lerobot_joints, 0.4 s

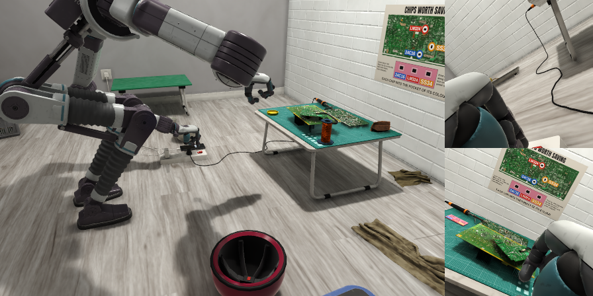R joints 102 63 -87 133 2 -70 99, 717 -191 451, 33 12 -94, 94 -16 31, 11, tips 24 35 133, 26 79 135, 8 55 93. L joints 25 29 -21 100 -49 -34 83, 586 300 87, 36 8 -93, -91 -18 -37, 0, tips 30 -54 100, 26 -60 154, 9 -54 93. Torso joints 57. Base. Camera -50 -1406 843, 39 83 -39, 90 -43 -2
{"right_j1.pos": 102.4, "right_j2.pos": 62.9, "right_j3.pos": -86.9, "right_j4.pos": 132.7, "right_j5.pos": 2.4, "right_j6.pos": -69.8, "right_j7.pos": 99.4, "right_grip.pos": 9, "right_thumb_x.pos": 23.8, "right_thumb_y.pos": 35.3, "right_thumb_z.pos": 133.0, "right_index_x.pos": 26.1, "right_index_y.pos": 78.9, "right_index_z.pos": 134.8, "right_middle_x.pos": 8.3, "right_middle_y.pos": 54.6, "right_middle_z.pos": 92.8, "left_j1.pos": 24.5, "left_j2.pos": 29.3, "left_j3.pos": -20.5, "left_j4.pos": 99.7, "left_j5.pos": -48.6, "left_j6.pos": -33.6, "left_j7.pos": 82.8, "left_grip.pos": 0, "left_thumb_x.pos": 29.8, "left_thumb_y.pos": -54.4, "left_thumb_z.pos": 99.8, "left_index_x.pos": 25.8, "left_index_y.pos": -59.8, "left_index_z.pos": 153.7, "left_middle_x.pos": 8.9, "left_middle_y.pos": -54.0, "left_middle_z.pos": 92.8, "t1.pos": 57.1, "forward.pos": 0.0, "left.pos": 0.0, "turn_left.pos": 0.0}

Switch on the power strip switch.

{"right_j1.pos": 102.4, "right_j2.pos": 62.9, "right_j3.pos": -86.9, "right_j4.pos": 132.7, "right_j5.pos": 2.4, "right_j6.pos": -69.8, "right_j7.pos": 99.4, "right_grip.pos": 8, "right_thumb_x.pos": 24.3, "right_thumb_y.pos": 36.8, "right_thumb_z.pos": 133.3, "right_index_x.pos": 26.6, "right_index_y.pos": 79.0, "right_index_z.pos": 135.0, "right_middle_x.pos": 8.4, "right_middle_y.pos": 54.4, "right_middle_z.pos": 93.1, "left_j1.pos": 27.7, "left_j2.pos": 27.6, "left_j3.pos": -20.5, "left_j4.pos": 95.0, "left_j5.pos": -49.2, "left_j6.pos": -31.4, "left_j7.pos": 83.1, "left_grip.pos": 0, "left_thumb_x.pos": 29.5, "left_thumb_y.pos": -54.9, "left_thumb_z.pos": 100.2, "left_index_x.pos": 26.1, "left_index_y.pos": -59.1, "left_index_z.pos": 153.6, "left_middle_x.pos": 8.5, "left_middle_y.pos": -53.8, "left_middle_z.pos": 93.6, "t1.pos": 57.1, "forward.pos": -0.2, "left.pos": 0.2, "turn_left.pos": 0.0}
